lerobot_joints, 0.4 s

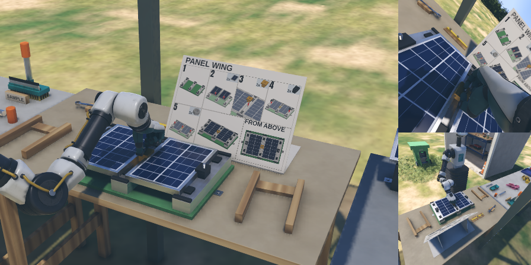R joints 27 32 94 36 -81 -5, 553 -399 69, 1 0 -100, 99 13 1, 4, tips 18 32 106, 18 58 107, 6 43 74, -9 40 66, -21 39 60. Torso joints 340. Base. Camera -528 -1087 811, 80 38 -47, 44 -90 2
{"j1.pos": 27.1, "j2.pos": 32.1, "j3.pos": 93.8, "j4.pos": 36.1, "j5.pos": -80.6, "j6.pos": -4.7, "grip.pos": 4, "thumb_x.pos": 17.5, "thumb_y.pos": 31.9, "thumb_z.pos": 106.0, "index_x.pos": 18.4, "index_y.pos": 58.1, "index_z.pos": 106.9, "middle_x.pos": 6.3, "middle_y.pos": 43.2, "middle_z.pos": 73.7, "ring_x.pos": -9.5, "ring_y.pos": 39.6, "ring_z.pos": 66.1, "little_x.pos": -20.9, "little_y.pos": 38.6, "little_z.pos": 59.9, "t1.pos": 340.3, "forward.pos": 0.0, "left.pos": 0.0, "turn_left.pos": 0.0}

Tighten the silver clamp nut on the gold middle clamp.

{"j1.pos": 26.3, "j2.pos": 30.5, "j3.pos": 94.4, "j4.pos": 31.0, "j5.pos": -80.9, "j6.pos": 0.2, "grip.pos": 0, "thumb_x.pos": 19.6, "thumb_y.pos": 50.0, "thumb_z.pos": 96.6, "index_x.pos": 21.5, "index_y.pos": 43.2, "index_z.pos": 97.6, "middle_x.pos": 6.3, "middle_y.pos": 43.3, "middle_z.pos": 68.5, "ring_x.pos": -9.4, "ring_y.pos": 39.9, "ring_z.pos": 61.1, "little_x.pos": -20.5, "little_y.pos": 38.9, "little_z.pos": 56.0, "t1.pos": 340.1, "forward.pos": 0.0, "left.pos": 0.0, "turn_left.pos": 0.0}
